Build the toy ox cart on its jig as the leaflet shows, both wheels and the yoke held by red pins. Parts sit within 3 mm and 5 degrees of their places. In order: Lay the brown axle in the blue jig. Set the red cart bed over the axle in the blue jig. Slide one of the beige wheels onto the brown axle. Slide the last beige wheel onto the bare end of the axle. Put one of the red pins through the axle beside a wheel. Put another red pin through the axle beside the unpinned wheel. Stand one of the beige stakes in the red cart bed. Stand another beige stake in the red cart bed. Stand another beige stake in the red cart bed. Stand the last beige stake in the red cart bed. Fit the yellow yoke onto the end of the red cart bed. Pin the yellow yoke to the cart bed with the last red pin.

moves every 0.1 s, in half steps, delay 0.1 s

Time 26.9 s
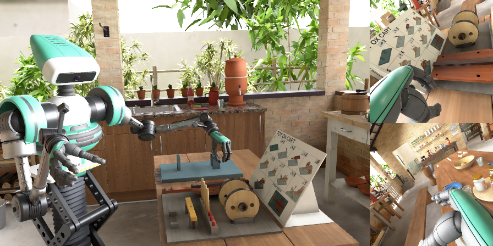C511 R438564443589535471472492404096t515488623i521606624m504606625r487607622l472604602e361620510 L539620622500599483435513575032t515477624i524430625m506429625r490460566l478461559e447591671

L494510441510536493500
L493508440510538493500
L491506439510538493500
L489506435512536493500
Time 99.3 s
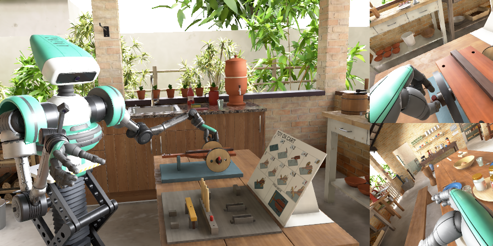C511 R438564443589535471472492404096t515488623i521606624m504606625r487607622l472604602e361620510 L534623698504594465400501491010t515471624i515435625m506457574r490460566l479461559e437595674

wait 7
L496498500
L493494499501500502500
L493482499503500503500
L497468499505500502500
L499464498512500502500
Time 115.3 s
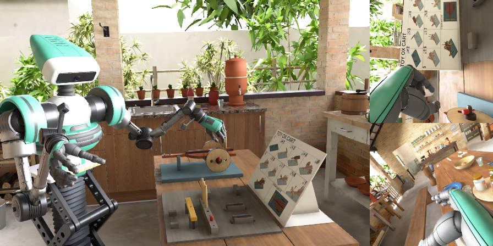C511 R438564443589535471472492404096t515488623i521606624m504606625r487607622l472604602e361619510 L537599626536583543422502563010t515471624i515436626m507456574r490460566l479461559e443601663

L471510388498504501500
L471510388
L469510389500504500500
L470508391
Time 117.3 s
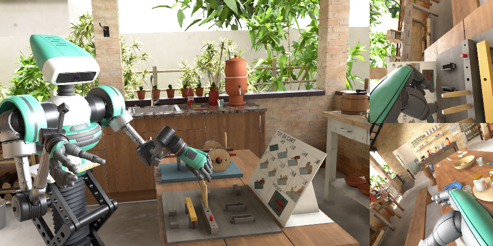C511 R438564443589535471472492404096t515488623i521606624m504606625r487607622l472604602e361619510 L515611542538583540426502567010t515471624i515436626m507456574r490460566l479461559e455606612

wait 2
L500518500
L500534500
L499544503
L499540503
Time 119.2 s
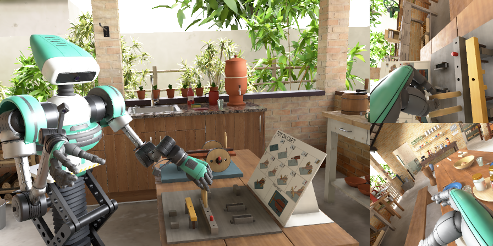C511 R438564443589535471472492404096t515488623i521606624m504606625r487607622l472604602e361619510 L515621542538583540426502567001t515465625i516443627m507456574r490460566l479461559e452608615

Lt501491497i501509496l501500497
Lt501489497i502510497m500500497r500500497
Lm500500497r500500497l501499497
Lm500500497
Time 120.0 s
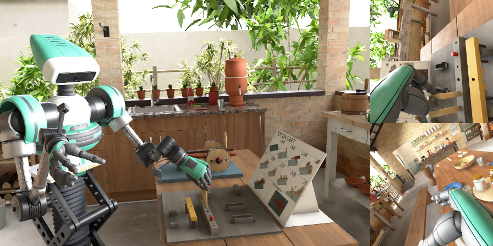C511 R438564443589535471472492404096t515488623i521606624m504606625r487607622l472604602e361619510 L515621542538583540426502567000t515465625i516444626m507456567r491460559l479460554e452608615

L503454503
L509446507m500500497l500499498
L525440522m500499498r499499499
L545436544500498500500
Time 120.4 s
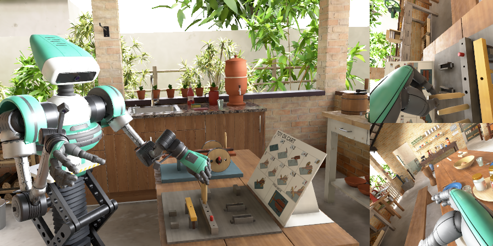C511 R438564443589535471472492404096t515488623i521606624m504606625r487607622l472604602e361619510 L516612543538583540426502567000t515465625i517444626m507456564r491459557l479459552e455605613

L558438564
L565446579m500499499r500499499l500499499
L564454588500498500500
L561460596
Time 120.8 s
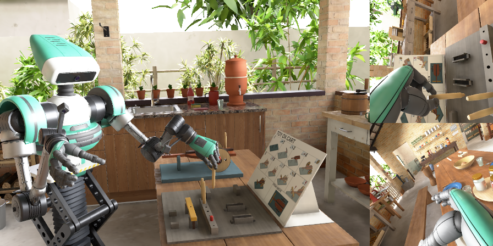C511 R438564443589535471472492404096t515488623i521606624m504606625r487607622l472604602e361619510 L527601556538583540426502567000t515465625i517444626m507455563r490458556l478458551e460601620

L556466600500496500500
L552472604
L548478606500496500500
L547480608
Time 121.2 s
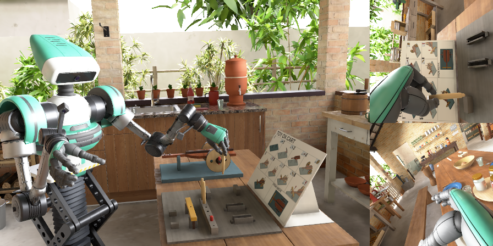C511 R438564443589535471472492404096t515488623i521606624m504606625r487607622l472604602e361619510 L538594576537584541424502565000t515465625i517444626m507454563r490458556l478458551e462599632

L543484610502496499500
L540486611
L533490612
L531490613500498500500
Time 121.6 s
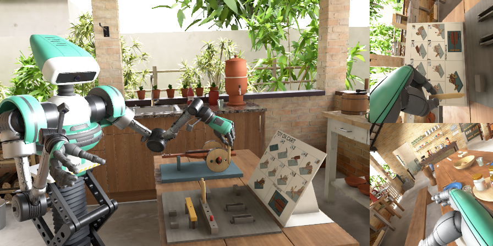C511 R438564443589535471472492404096t515488623i521606624m504606625r487607622l472604602e361619510 L546591598536583542423501564000t515465625i517444626m507454563r490458556l478458551e461597644

L528492614
L526494615500496500500t502490497r500499500
L522496617
L518500617503496501500
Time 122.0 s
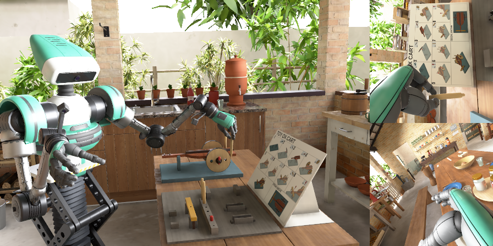C511 R438564443589535471472492404096t515488623i521606624m504606625r487607622l472604602e361619510 L552590621536583542422501563000t515465625i517444626m507454563r490457556l478458550e457595655

L515502615
L511504617
L507508612500498500500
L504514605
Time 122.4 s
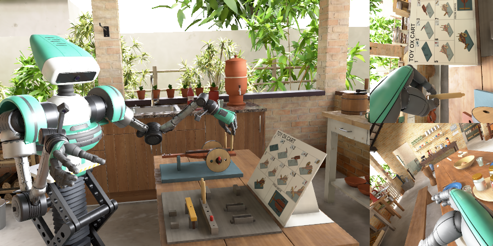C511 R438564443589535471472492404096t515488623i521606624m504606625r487607622l472604602e361619510 L554590645535583544421501562000t515465625i517444626m507454563r490457556l478458550e452593663

L500522585
L497528558
L498526531
L498516512
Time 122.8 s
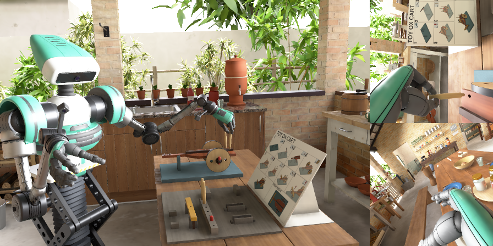C511 R438564443589535471472492404096t515488623i521606624m504606625r487607622l472604602e361619510 L554595660535583544421501561000t515465625i517444626m507454563r490457556l478458550e448595666

hold
hold
hold
L500500500499500498500
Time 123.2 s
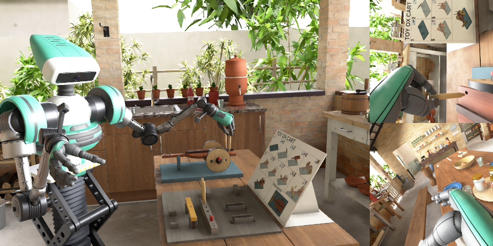C511 R438564443589535471472492404096t515488623i521606624m504606625r487607622l472604602e361619510 L554596661534583544421501561000t515465625i517444626m507454563r490457556l478458550e448595666

L500504500498500496500
L498506501498500494500
L497506499498500494500
L497508499496500495500
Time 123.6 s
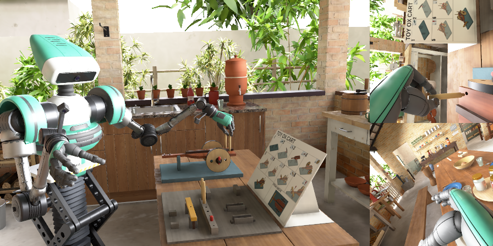C511 R438564443589535471472492404096t515488623i521606624m504606625r487607622l472604602e361619510 L554597661537582543421504561000t515465625i517444626m507454563r490457556l478458550e446597665

L500510500
L500512500
L500514500t503490497
L500518500
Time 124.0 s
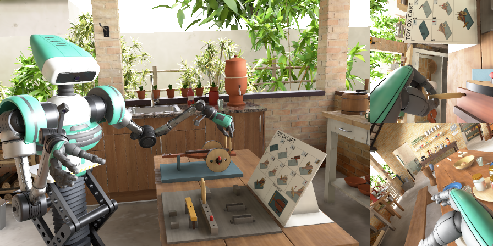C511 R438564443589535471472492404096t515488623i521606624m504606625r487607622l472604602e361619510 L554600661538583542421506561000t515465625i517444626m507454563r490457556l478458550e445599665

L498520501
L498514501
hold
L500500500
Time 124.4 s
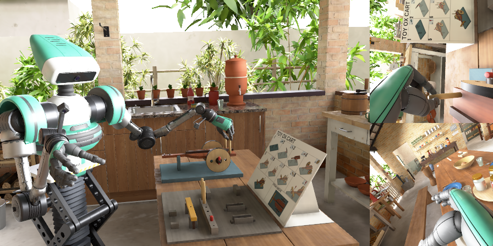C511 R438564443589535471472492404096t515488623i521606624m504606625r487607622l472604602e361619510 L554603661538583542421506561000t516465625i517444626m507454563r490457556l478458550e444600664

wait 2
Lt501495498i501505498
Lt500501500i500501500
Li500499500
Lt500502500i500498500
Lt500502500i500498500
Lt500503500i499497500
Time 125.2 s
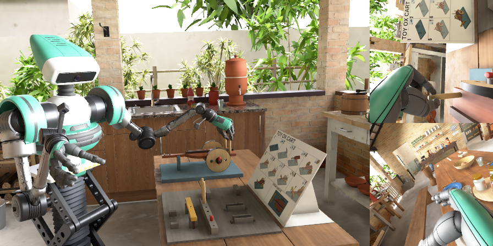C511 R438564443589535471472492404096t515488623i521606624m504606625r487607622l472604602e361619510 L554603661538583542421506561003t516467625i517442626m507454562r490457556l478458550e444600664

Lt500505500i499493499m500501504r500501504l500502503
Lt500503500i499494499m500500505l500501503
Li499496499m500501505r500502507l501502506
Lt499500500m500502505l500501503
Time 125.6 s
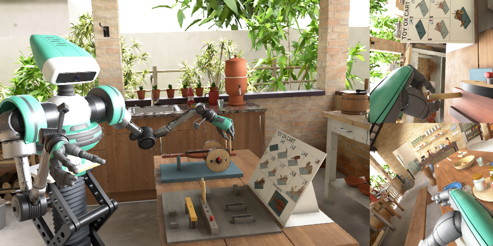C511 R438564443589535471472492404096t515488623i521606624m504606625r487607622l472604602e361619510 L554603661538583542421506561010t516471625i516436625m507455566r490458559l478459553e444600664

L500490500m499501504r499500503l501502503
L500472500m499499504r500500502l501501503
L498456496i500501500m500499503r500500502
L493452490m500500502l500500502
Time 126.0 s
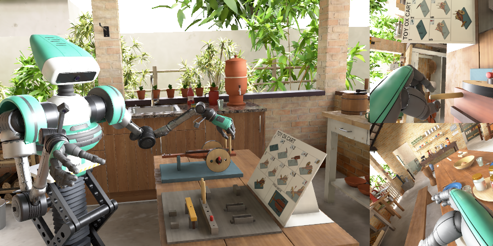C511 R438564443589535471472492404096t515488623i521606624m504606625r487607622l472604602e361619510 L554599661538583542421506561010t515471625i515435625m506456571r490459564l479461558e445598665

L483460470i500499500m500500502r500501501
L470470445i500499500m500500502r500501501l500500501
L461484421500502500500
L456496404m500501501
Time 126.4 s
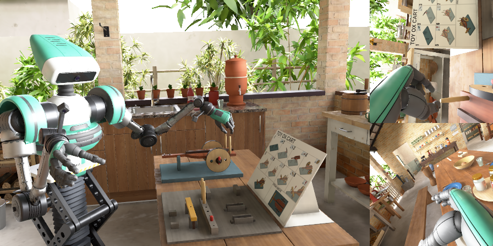C511 R438564443589535471472492404096t515488623i521606624m504606625r487607622l472604602e361619510 L550592653538582542421506561010t515471625i515435625m506456574r490460566l479461559e446598665

L457506395501502502500e498522475
L459512389501502502500
L462516388501504502500
L465518389
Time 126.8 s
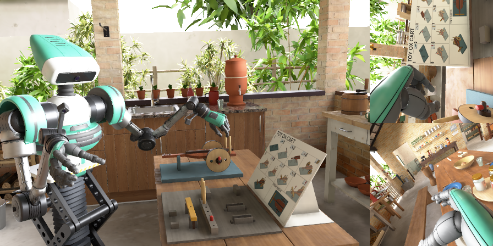C511 R438564443589535471472492404096t515488623i521606624m504606625r487607622l472604602e361620510 L542593632538582542422505562010t515471625i515435625m506457574r490460566l479461559e445602660

L468518390501504502500
L468518390
L467518388499504503500
L467518388
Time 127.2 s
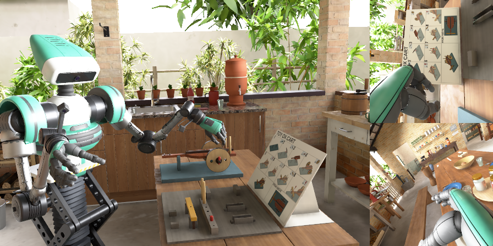C511 R438564443589535471472492404096t515488623i521606624m504606625r487607622l472604602e361620510 L535597610539582542423504564010t515471625i515435625m506457574r490460566l479461559e449604653

L465518389501504502500
L463518390
L463518390501504502500
L463518390
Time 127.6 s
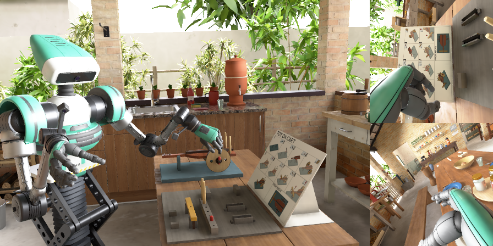C511 R438564443589535471472492404096t515488623i521606624m504606625r487607622l472604602e361620510 L528601588538583541424503565010t515471625i515435625m506457574r490460566l479461559e453606641

L459520391499504503500
L457518390
L455520397
L457522405500502500500
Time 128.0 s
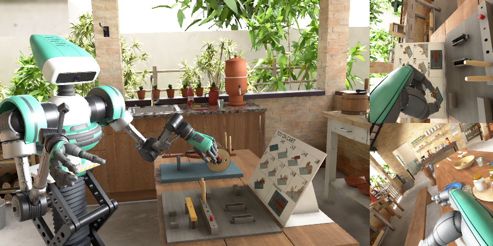C511 R438564443589535471472492404096t515488623i521606624m504606625r487607622l472604602e361620510 L520605566538583540426502567010t515471625i515435625m506457574r490460566l479461559e454608626

L463528425
L474532446
L485528471
L493514490
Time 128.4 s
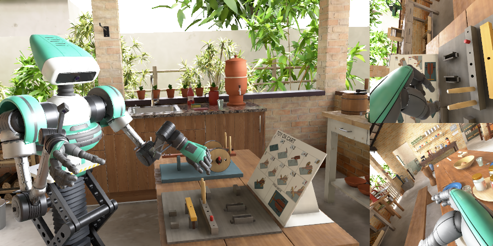C511 R438564443589535471472492404096t515488623i521606624m504606625r487607622l472604602e361620510 L514610552538583540426502567010t515471625i515435625m506457574r490460566l479461559e452609619

hold
hold
hold
L500518500
L500536500
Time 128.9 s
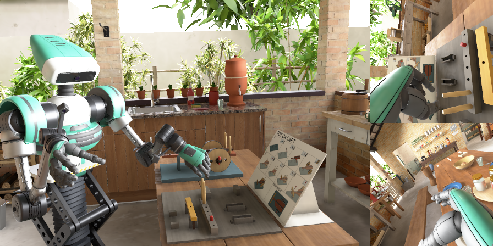C511 R438564443589535471472492404096t515488623i521606624m504606625r487607622l472604602e361620510 L514611551538583540426502567010t515471625i515435625m506457574r490460566l479461559e451609619

L498546501
L498538501
L499528503
L501514502
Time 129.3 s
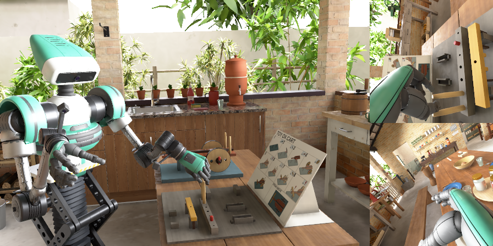C511 R438564443589535471472492404096t515488623i521606624m504606625r487607622l472604602e361620510 L513620551538583540426502567010t515471625i515435625m506457574r490460566l479461559e449611621

hold
L500500500
Lt500496500i500502500
Lt500494500i500505500
Lt500494500
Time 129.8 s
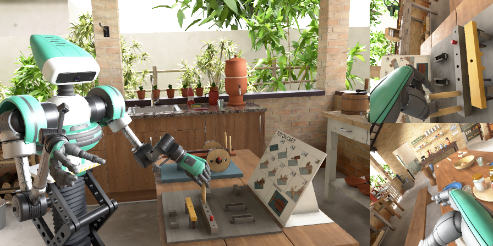C511 R438564443589535471472492404096t515488623i521606624m504606625r487607622l472604602e361620510 L514621551538583540426502567008t515469625i515436625m506457574r490460566l479461559e449611621

Lt500494500i500505500
Lt500495500i501505500
Lt500495500i501505500
Lt500497499i500503499
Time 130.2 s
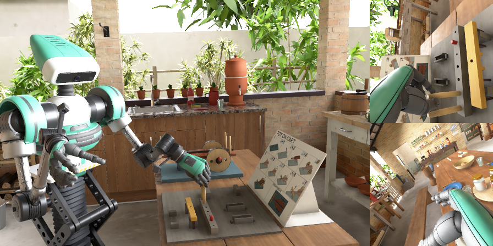C511 R438564443589535471472492404096t515488623i521606624m504606625r487607622l472604602e361620510 L514621551538583540426502567000t515463625i516441626m506457574r490460566l479461559e449611621

Lt501493497i501507497m500500498r500499498l500499499
Lt501491496i501508496m500500497r500500497l501500497
Li501508497
Lt501490497i501508498m500500497r500500497l501500497
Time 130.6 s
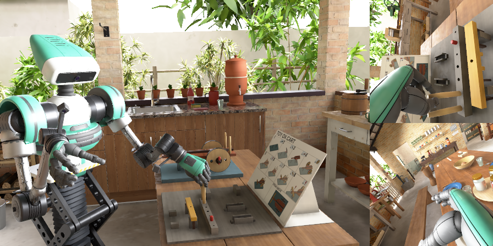C511 R438564443589535471472492404096t515488623i521606624m504606625r487607622l472604602e361620510 L514621551538583540426502567000t515463624i516442625m506457572r490460564l479461558e449611621

Lm500500497r500500497l501500497
Lm500500497
Li501509497m500500497r500500497l500500498
L500490500
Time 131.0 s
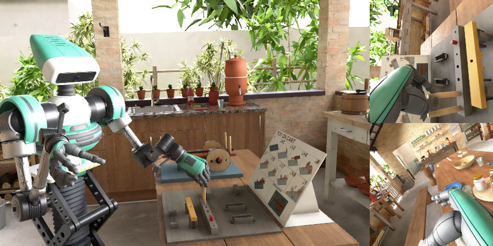C511 R438564443589535471472492404096t515488623i521606624m504606625r487607622l472604602e361620510 L514621551538583540426502567000t515462624i516442626m506456569r491460561l480461554e448611621

L500474500m500500497r500499497l500499498
L503458501
L509450505m500500497
L523448518501500502500m500500497r499499498l500499499
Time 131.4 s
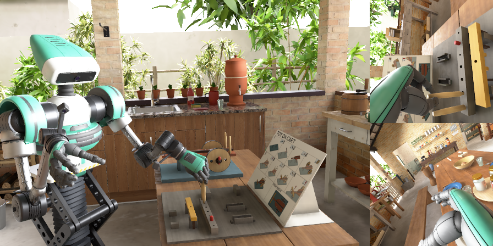C511 R438564443589535471472492404096t515488623i521606624m504606625r487607622l472604602e361620510 L514615551538583540426502567000t515462624i516442625m507456566r491459558l479460552e451610620

L541448539
L552450565
L552454584500498500500m500499499r500498499l500499499
L543460599
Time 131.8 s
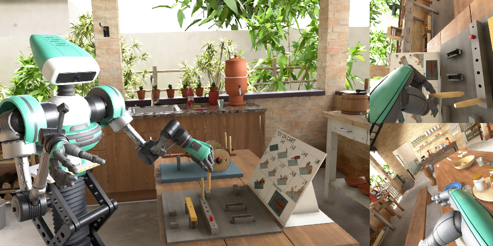C511 R438564443589535471472492404096t515488623i521606624m504606625r487607622l472604602e361620510 L522605560538584540426501567000t515462624i516442625m507456564r490459556l479459551e455607624

L528466605499498498500
L517470610499498498500
L505474611500496500500
L496476613
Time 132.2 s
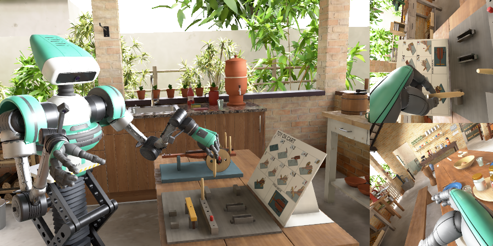C511 R438564443589535471472492404096t515488623i521606624m504606625r487607622l472604602e361620510 L527599582538583540425502566000t515462624i516442625m507455563r490457556l478458551e454606639

L490478613500496500500
L488480612
L483482612
L480482611500498500500
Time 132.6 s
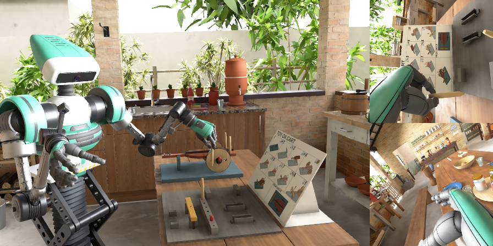C511 R438564443589535471472492404096t515488623i521606624m504606625r487607622l472604602e361620510 L525595604537584540424503565000t515462624i516442625m507455563r490457556l478458551e446606653

L479484612500496500500
L479486612
L479488612501496502500
L479488612
